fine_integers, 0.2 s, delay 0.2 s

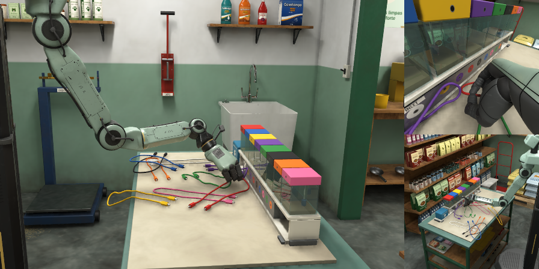R 735 -94 35, 47 4 -88, 9 -100 0, 0, tips 23 49 127, 25 62 130, 8 54 76, -14 52 68. Base. Camera 31 -1440 595, 37 90 -24, 93 -37 2
73492,-9444,3521,-30242,-1308,-7493,0,2264,4862,12742,2526,6217,13024,823,5389,7577,-1361,5162,6769,0,0,0

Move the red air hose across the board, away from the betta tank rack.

72289,-9106,5856,-30231,-1316,-7498,0,2676,7398,11007,3138,3765,11090,820,5313,7632,-1358,5166,6759,19,0,1
